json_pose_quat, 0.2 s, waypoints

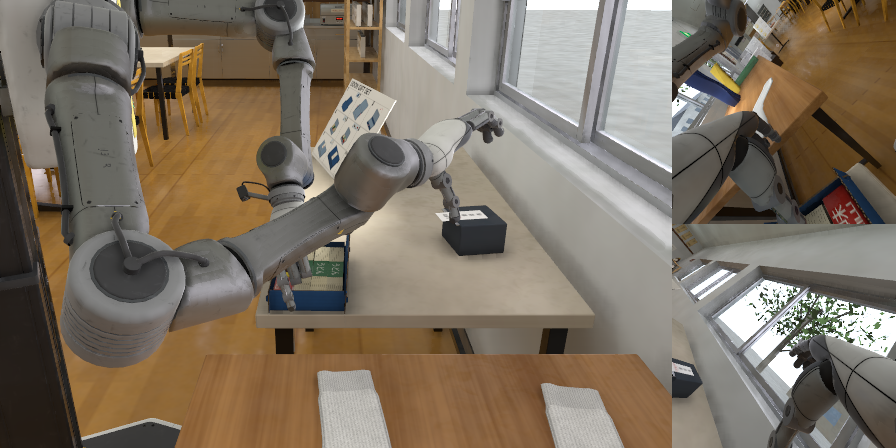R 579 -402 302, 76 13 -64, 58 31 75, 104, tips 7 -28 123, 22 129 125, 5 110 125, -12 120 122. L 346 -240 73, 18 -13 -97, 45 89 -4, 74, tips 9 10 133, 17 -112 134, 7 -47 80, -11 -44 72. Base. Camera 25 -1089 573, 39 83 -39, 90 -43 0
{"right": {"position": [0.579, -0.402, 0.302], "rotation": [0.304, 0.510, 0.749, 0.294], "gripper": 0.104, "thumb": [0.007, -0.028, 0.123], "index": [0.022, 0.129, 0.125], "middle": [0.005, 0.110, 0.125], "ring": [-0.012, 0.120, 0.122]}, "left": {"position": [0.346, -0.240, 0.073], "rotation": [0.104, 0.229, 0.967, -0.043], "gripper": 0.074, "thumb": [0.009, 0.010, 0.133], "index": [0.017, -0.112, 0.134], "middle": [0.007, -0.047, 0.080], "ring": [-0.011, -0.044, 0.072]}, "base": [0.000, 0.000, 0.000]}

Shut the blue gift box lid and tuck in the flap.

{"right": {"gripper": 0.078, "thumb": [0.009, -0.012, 0.132], "index": [0.017, 0.112, 0.134], "middle": [0.006, 0.047, 0.084], "ring": [-0.012, 0.043, 0.078]}, "left": {"position": [0.345, -0.240, 0.073], "gripper": 0.073, "thumb": [0.008, 0.011, 0.133], "index": [0.017, -0.112, 0.135], "ring": [-0.010, -0.044, 0.072]}}
